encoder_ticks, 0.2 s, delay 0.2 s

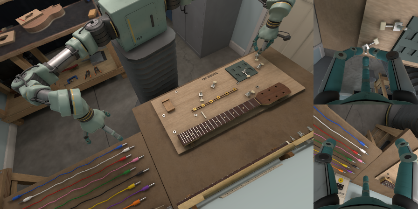R joints 89 73 -80 109 -129 122 84, 419 -422 167, 1 0 -100, 0 100 0, 142, tips 0 -82 147, 71 41 147, -71 41 147. L joints 85 74 -94 84 -120 98 -73, 448 542 67, 0 0 -100, 61 -80 0, 18, tips 0 17 146, 15 -8 146, -14 -8 146. Torso joints 394. Base. Camera 795 -282 739, -51 17 -84, 53 83 -16
3065,2883,1134,3289,576,3432,3003,142,0,-82,147,71,41,147,-71,41,147,3017,2892,983,3003,680,3159,1222,18,0,17,146,15,-8,146,-14,-8,146,394,0,0,2048

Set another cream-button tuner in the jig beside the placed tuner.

3065,2883,1135,3289,576,3432,3003,142,0,-82,147,71,41,147,-71,41,147,2991,2888,984,2996,691,3125,1233,17,0,15,146,13,-8,146,-13,-7,146,394,0,0,2048
